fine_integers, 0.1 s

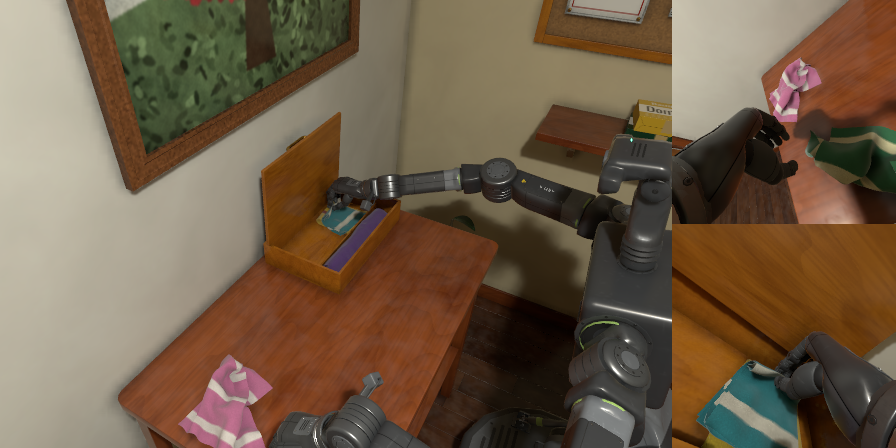R 846 -221 54, 48 0 -88, 88 0 48, 0, tips 14 37 125, 20 52 126, 4 52 126, -13 49 122, -28 50 109. L 492 529 106, 0 0 -100, -100 0 0, 33, tips 15 -22 125, 21 -71 125, 4 -71 125, -13 -71 122, -28 -73 109. Camera 237 894 982, 37 -69 -62, -88 -47 0
84621,-22118,5363,19431,19405,4925,0,1374,3670,12452,2031,5161,12600,447,5159,12617,-1300,4852,12157,-2786,5032,10925,49207,52914,10623,22152,-22230,36,3350,1536,-2249,12456,2095,-7107,12506,372,-7091,12536,-1283,-7124,12157,-2774,-7305,10925

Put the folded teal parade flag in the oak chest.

84683,-22114,5424,19209,19168,5297,1206,1523,3228,12448,2073,6218,12599,392,6239,12565,-1302,6194,12217,-2790,6344,10929,49187,52921,10629,22150,-22226,35,3360,1548,-2226,12458,2093,-7112,12504,375,-7096,12533,-1281,-7130,12153,-2770,-7323,10925
